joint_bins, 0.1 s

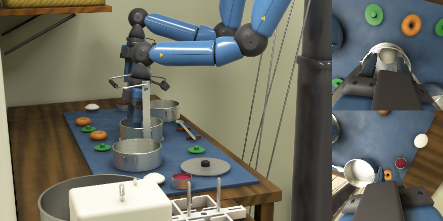R joints 21 2 106 10 -100 -49, 459 -320 139, 19 12 -97, 50 -86 0, 22. L joints -28 19 70 -5 -79 28, 532 -5 60, 18 0 -98, -1 -100 0, 58. Torso joints 843. Base. Camera 905 1519 523, -29 -92 -26, -95 30 -1

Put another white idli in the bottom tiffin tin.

127 141 108 123 128 100 169 127 125 141 128 118 130 157 128 128 128 128
